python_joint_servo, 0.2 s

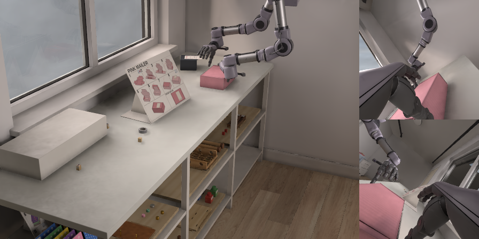R joints 13 5 65 85 -82 -101, 444 -67 893, 9 67 -74, 10 73 67, 90, tips 14 -6 125, 25 99 126, 5 99 126, -15 99 122, -39 97 106. L joints -20 8 96 91 -68 -102, 282 75 874, 23 -63 -74, -25 70 -67, 85, tips 15 1 126, 25 -98 126, 5 -99 125, -16 -100 122, -39 -98 105. Torso joints 706. Base. Camera -259 2799 1793, 27 -87 -41, -95 -30 1
right.servo_j([0.227, 0.086, 1.134, 1.492, -1.431, -1.757])
right.gripper.move(0.090)
right.move_thumb(0.014, -0.006, 0.125)
right.move_index(0.025, 0.099, 0.126)
right.move_middle(0.005, 0.099, 0.126)
right.move_ring(-0.015, 0.099, 0.122)
right.move_little(-0.039, 0.097, 0.106)
left.servo_j([-0.354, 0.133, 1.667, 1.593, -1.179, -1.775])
left.gripper.move(0.085)
left.move_thumb(0.015, 0.001, 0.126)
left.move_index(0.025, -0.098, 0.126)
left.move_middle(0.005, -0.099, 0.125)
left.move_ring(-0.016, -0.100, 0.122)
left.move_little(-0.039, -0.098, 0.105)
torso.move(0.706)
base.move(0.000, 0.000, 0.000)

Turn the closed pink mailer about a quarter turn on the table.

right.servo_j([0.261, 0.076, 0.999, 1.490, -1.417, -1.859])
right.gripper.move(0.091)
right.move_middle(0.005, 0.099, 0.125)
right.move_little(-0.039, 0.097, 0.105)
left.servo_j([-0.320, 0.109, 1.618, 1.575, -1.182, -1.791])
left.gripper.move(0.092)
left.move_thumb(0.015, 0.007, 0.124)
left.move_index(0.025, -0.100, 0.125)
left.move_middle(0.005, -0.100, 0.125)
left.move_ring(-0.016, -0.101, 0.122)
left.move_little(-0.039, -0.099, 0.105)
